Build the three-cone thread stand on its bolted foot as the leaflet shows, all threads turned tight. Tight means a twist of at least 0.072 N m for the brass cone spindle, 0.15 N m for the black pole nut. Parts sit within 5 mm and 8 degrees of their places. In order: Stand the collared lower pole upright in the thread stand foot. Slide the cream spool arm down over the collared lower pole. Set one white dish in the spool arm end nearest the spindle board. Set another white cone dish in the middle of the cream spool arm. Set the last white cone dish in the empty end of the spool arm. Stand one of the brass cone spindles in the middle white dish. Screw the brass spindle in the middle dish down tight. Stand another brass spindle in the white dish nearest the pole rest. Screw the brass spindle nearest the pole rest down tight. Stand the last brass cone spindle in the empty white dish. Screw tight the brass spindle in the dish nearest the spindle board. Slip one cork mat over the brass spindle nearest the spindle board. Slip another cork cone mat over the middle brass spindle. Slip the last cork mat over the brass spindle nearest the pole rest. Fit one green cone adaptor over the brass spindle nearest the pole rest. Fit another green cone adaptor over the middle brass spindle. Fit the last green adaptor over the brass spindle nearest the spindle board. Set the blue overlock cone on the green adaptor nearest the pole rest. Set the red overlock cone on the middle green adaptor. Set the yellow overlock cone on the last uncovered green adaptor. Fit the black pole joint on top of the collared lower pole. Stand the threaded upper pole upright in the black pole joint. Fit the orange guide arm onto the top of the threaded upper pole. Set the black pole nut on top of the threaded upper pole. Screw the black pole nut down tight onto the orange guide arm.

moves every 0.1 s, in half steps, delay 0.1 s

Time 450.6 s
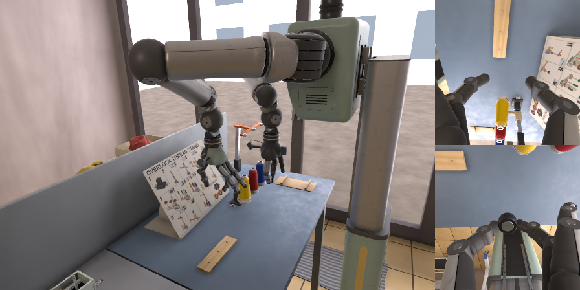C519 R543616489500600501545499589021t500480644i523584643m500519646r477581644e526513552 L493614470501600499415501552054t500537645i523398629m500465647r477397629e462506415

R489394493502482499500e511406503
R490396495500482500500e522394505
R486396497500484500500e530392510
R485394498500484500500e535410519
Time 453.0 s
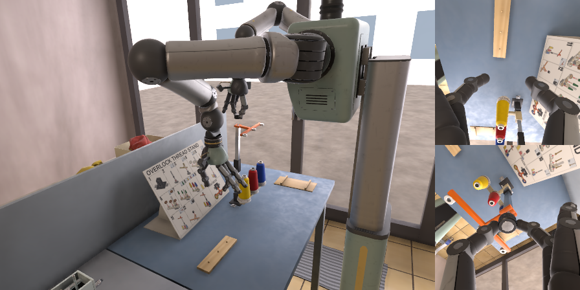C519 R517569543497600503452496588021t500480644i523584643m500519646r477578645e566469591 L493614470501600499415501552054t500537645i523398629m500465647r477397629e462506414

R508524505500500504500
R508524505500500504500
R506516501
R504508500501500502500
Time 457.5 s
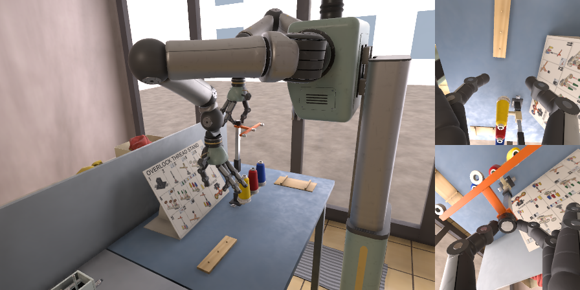C519 R517576544497600503407498462022t500479645i523588641m500519646r477577645e564476594 L493614470501600499415501552054t500537645i523398629m500465647r477397629e462506415

R504502500497566502500
R504502500498524501500
hold
R502502499
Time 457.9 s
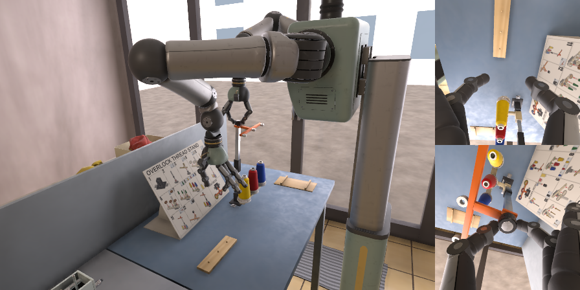C519 R517576544497600503401496511022t500480645i523588641m500519646r477577645e563478594 L493614471501600499415501552054t500537645i523398629m500465647r477397629e462506415

R503498501
hold
hold
hold
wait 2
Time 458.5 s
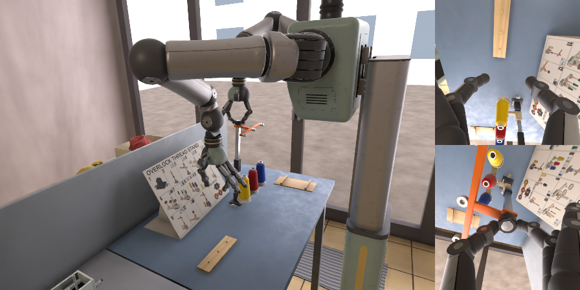C519 R517576544497600503401496511022t500479645i523588641m500519646r477577645e564478594 L493614471501600499415501552054t500537645i523398629m500465647r477397629e462506415

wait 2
Rt500512496m500483494
R502502499t500506498m500491497
R502502499500502500500t500499500m500499500
R501500497m500501500
R500498496500492500500t500499500e498480489
R502498496502454499500t500499500m500501500e499470484
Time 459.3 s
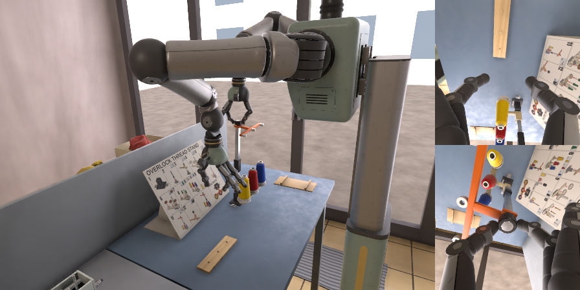C519 R517576543497600503401496511025t500478645i523588641m500521646r477577645e563478594 L493614471501600499415501552054t500537645i523398629m500465647r477397629e462506415

R503500498503414498500t500498500m500501500r500502499
R503500498505398497500t500494500i500503498m500505500r500505498e498488492
R503498498505394497500t500494500i500506496m500505500r500512494
R503498501504392495500r500514492
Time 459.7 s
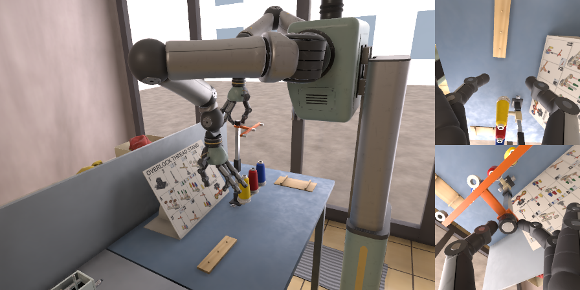C519 R517576543496600503413498451031t500475645i523589640m500524646r477580644e563473592 L493614471501600499415501552054t500537645i523398629m500465647r477397629e462506415

R503500501504392495500i500509493r500513492
R504498500503392498500i500508494m500501500r500512492
R504498500503392498500i500507494r500509494
R504498500505392497500r500507494e499486491
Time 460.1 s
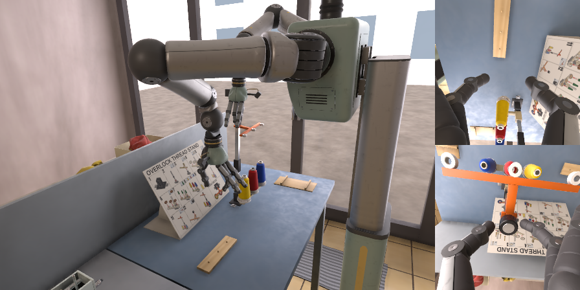C519 R517576543496600503476502403037t500471645i523598634m500527646r477597634e564471591 L493614471501600499415501552054t500537645i523398629m500465647r477397629e462506415

R503500501505392497500i500504496
R502498499505394497500r500502498
R504498500505394497500r500504496e500484488
R504498500504392495500r500504496
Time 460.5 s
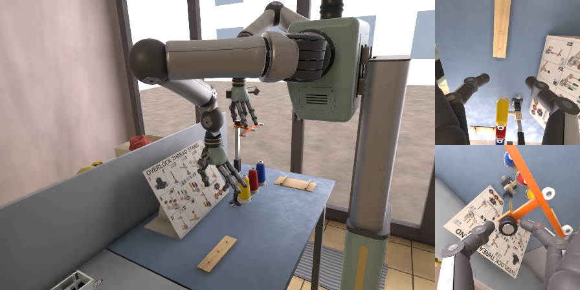C519 R517576543496600503553505416037t500471645i523602630m500527646r477599632e564469590 L493614470501600499415501552054t500537645i523398629m500465647r477397629e462506415

R503500501504392495500
R502500499503392498500r500504496e499486491
R503498501503392498500r500504496
R503498501505392497500
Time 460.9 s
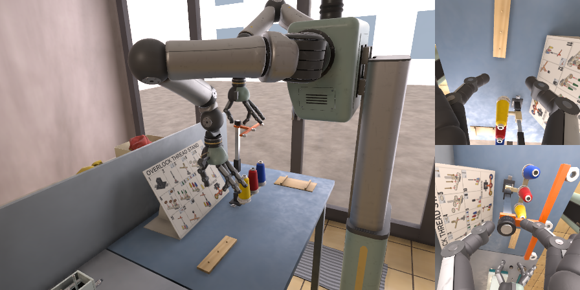C519 R517576543497600503598504481038t500471645i523602629m500527646r477599633e564465587 L493614471501600499415501552054t500537645i523398629m500465647r477397629e462506415

R503498501505392497500e499486487
R503498501505392497500r500504496
R502498499503394498500
R502500499503394498500e499486487
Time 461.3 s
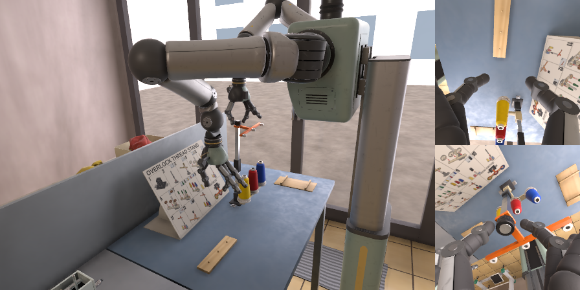C519 R517576543497600503581501558038t500471645i523602629m500527646r477598633e564462585 L493614470501600499415501552054t500537645i523398629m500465647r477397629e462506415

R503500501505392497500r500504496
R503498501505392497500
R502498499504392495500
R502498499504392495500
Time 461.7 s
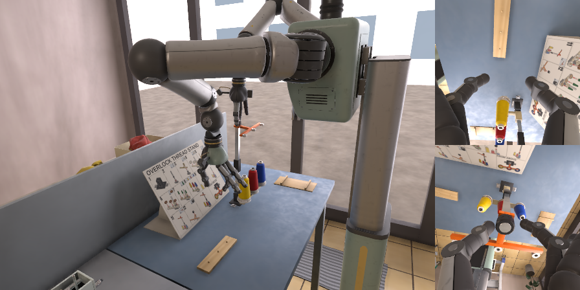C519 R517576543496600503514497599038t500471645i523602629m500527646r477598633e564459582 L493614470501600499415501552054t500537645i523398629m500465647r477397629e462506415

R503498501503392498500r500504496
R502498499503394498500
R502500499503400498500
R503500501503438498500r500506494
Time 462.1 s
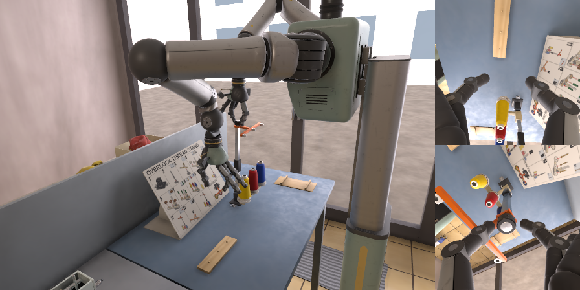C519 R517576543496600503439496579038t500471645i523602629m500527646r477598633e565456580 L493614471501600499415501552054t500537645i523398629m500465647r477397629e462506415

R504498500502478499500
hold
Rr500504496
Rt500502500m500498500
R502498499t500505500m500495500
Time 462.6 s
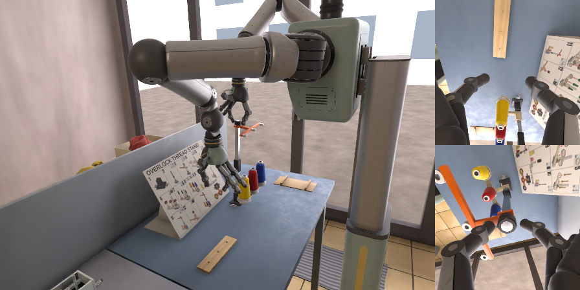C519 R517576543497600503425495566037t500471645i523602629m500527646r477599632e564456579 L493614470501600499415501552054t500537645i523398629m500465647r477397629e462506415

R501498497
Rt500505500m500495500
Rt500505500m500495500r500504496
R503500498t500505500m500495500
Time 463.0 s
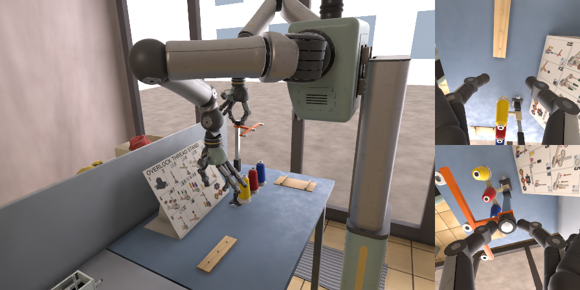C519 R517576543497600503425495566027t500476645i523602629m500521646r477598633e564456579 L493614470501600499415501552054t500537645i523398629m500465647r477397629e462506415

Rt500501500m500499500
Rt500504498i500499502m500493497r500503497
R503500501500506500500t500509497i500496504m500485495r500501500
R503500501498544501500t500513495i500494505m500480492r500497502
R503498501495586503500i500494505m500482493r500495504e500512512
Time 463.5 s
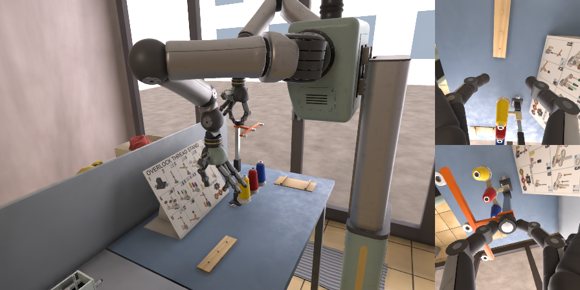C519 R517576543497600503426495567023t500478645i523602630m500519646r477598634e564456579 L493614470501600499415501552054t500537645i523398629m500465647r477397629e462506415

R503498501496604505500t500513496i500494505m500482493r500494505
R504498500496608505500i500494505r500493505
R504498500496608505500i500493505
R504500500495608503500e497516511
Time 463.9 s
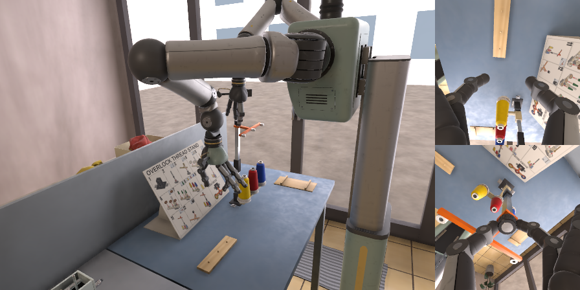C519 R517576543496600503488497599022t500479645i523595636m500519646r477592638e564459582 L493614471501600499415501552054t500537645i523398629m500465647r477397629e462506415

R504498500495608503500r500496502
R503498498495608503500i500496502r500496502
R502500499497606502500i500495503r500496502
R503498501497608502500i500495503r500495502e495514508
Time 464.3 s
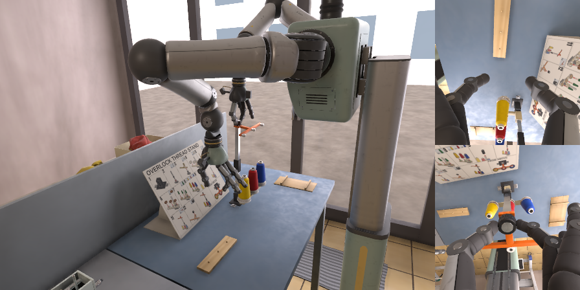C519 R517576543496600502564500577022t500479645i523588640m500519646r477586641e564462585 L493614470501600499415501552054t500537645i523398629m500465647r477397629e462506415

R504498500496608505500i500495503r500495502
R503500498496608505500r500495502
R503498498495608503500i500498501r500496502e495516508
R502498499495606503500
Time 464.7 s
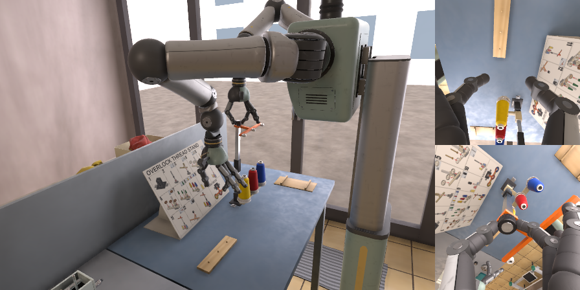C519 R517576543496600503600503506022t500479645i523583643m500519646r477580644e564466588 L493614471501600499415501552054t500537645i523398629m500465647r477397629e462506415

R502500499498608504500
R502500499497608502500e496514505
R503498498495608503500
R502498499496608505500
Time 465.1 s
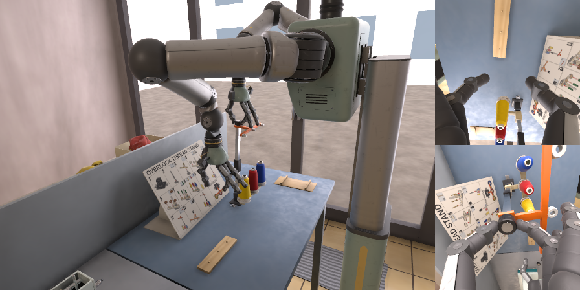C519 R517576543497600503574504433022t500479645i523582644m500519646r477578645e563469589 L493614471501600499415501552054t500537645i523398629m500465647r477397629e462506415

R503500501496608505500e497514507
R503500501495608503500
R503498501495608503500
R502498499495608503500e496514505
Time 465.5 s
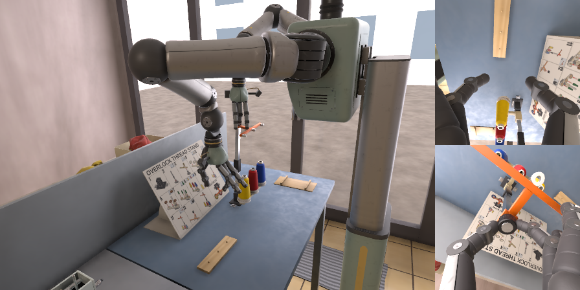C519 R517576543496600503501503400022t500479645i523582644m500519646r477578645e563472591 L493614471501600499415501552054t500537645i523398629m500465647r477397629e462506415

R502500499495608503500
R503500501498608504500
R503498501498608504500e496516505
R503498501495608503500
